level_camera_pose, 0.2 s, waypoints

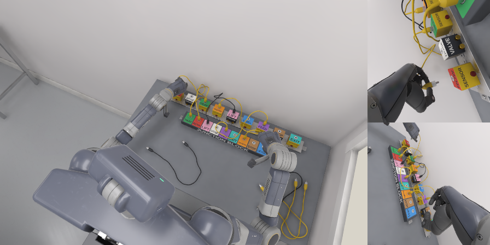R 319 1010 441, 23 96 15, -23 -9 97, 10, tips 17 29 106, 17 65 108, 6 43 75, -10 40 66, -22 39 60. L -65 1105 870, -11 41 90, -99 5 -14, 2, tips 18 -34 106, 19 -58 108, 7 -45 62, -10 -43 56, -23 -42 51. Base. Camera 1236, -3 87 49, 100 3 0
R580753360523596515477491597010t500500500i500500500m500500500r500500500l500500500 L484776467489541590401505486002t500500500i500500500m500500500r500500500l500500500 B500500500

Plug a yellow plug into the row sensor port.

R580752360523596515477491597009r500500499 L483781468488542590401504485000t501490495i502510494r500500499l501500500 B499500500
